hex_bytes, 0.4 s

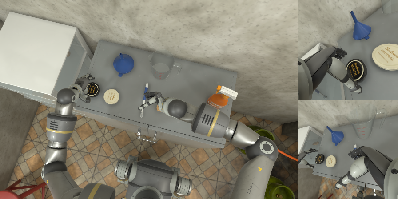R -24 896 206, -85 51 -12, 25 59 77, 81, tips 13 -10 103, 18 89 104, 3 90 105, -11 90 102, -24 88 86. L -298 1003 299, 10 99 -2, -17 0 -99, 81, tips 12 17 100, 17 -95 101, 3 -95 102, -11 -95 99, -23 -93 82. Camera 1064, 0 97 23, 100 0 0

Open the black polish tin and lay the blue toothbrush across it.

8008008008008008000008008008008008008008008008008008008008008008007DD80C98A800800800000800800800800800800800800800800800800800800800
